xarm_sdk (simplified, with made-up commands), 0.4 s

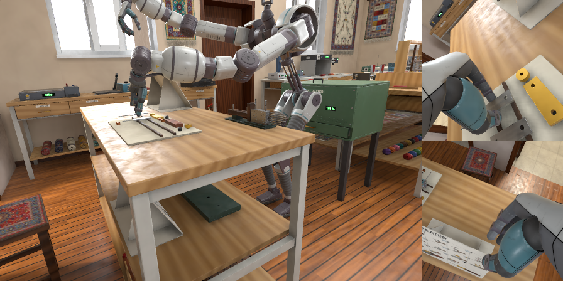R 854 -383 1298, -52 19 -83, 86 11 -50, 30, tips 21 33 153, 30 83 154, 6 83 154. L 970 143 864, 16 2 -99, -10 99 0, 7, tips 22 -40 152, 24 -79 154, 9 -54 80. Camera 1109 1272 1034, -39 -88 -29, -91 42 -4
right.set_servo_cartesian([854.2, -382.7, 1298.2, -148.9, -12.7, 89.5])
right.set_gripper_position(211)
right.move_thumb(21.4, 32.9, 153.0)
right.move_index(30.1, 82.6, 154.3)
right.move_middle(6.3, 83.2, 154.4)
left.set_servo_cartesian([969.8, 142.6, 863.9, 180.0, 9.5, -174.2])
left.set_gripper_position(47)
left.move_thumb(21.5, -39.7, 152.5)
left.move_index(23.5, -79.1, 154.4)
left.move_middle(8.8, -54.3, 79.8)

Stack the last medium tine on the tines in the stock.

right.set_servo_cartesian([853.3, -383.1, 1298.6, -148.9, -12.7, 89.5])
right.set_gripper_position(210)
right.move_thumb(21.4, 32.7, 153.0)
right.move_index(30.0, 82.7, 154.3)
right.move_middle(6.3, 83.3, 154.3)
left.set_servo_cartesian([924.4, 188.9, 904.0, 180.3, 9.5, -163.7])
left.set_gripper_position(0)
left.move_thumb(22.5, -47.8, 150.6)
left.move_index(24.6, -70.5, 152.7)
left.move_middle(8.8, -56.0, 79.2)
